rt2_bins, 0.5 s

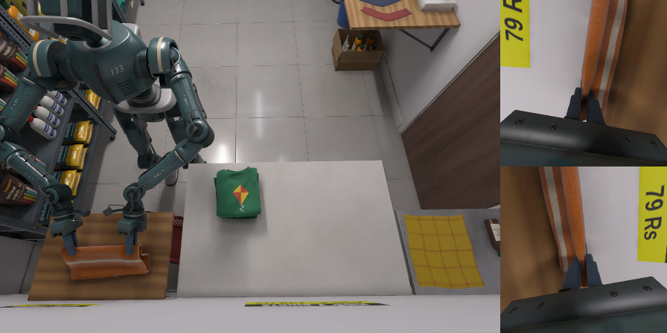R 699 -112 208, 85 14 -50, 49 10 86, 11. L 699 94 210, 85 -14 -50, -50 9 -86, 10. Base. Camera 809 532 1182, -40 -1 -92, 1 100 -2

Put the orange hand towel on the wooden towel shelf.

0 93 128 103 131 116 128 236 93 128 104 126 115 128 236 128 128 128
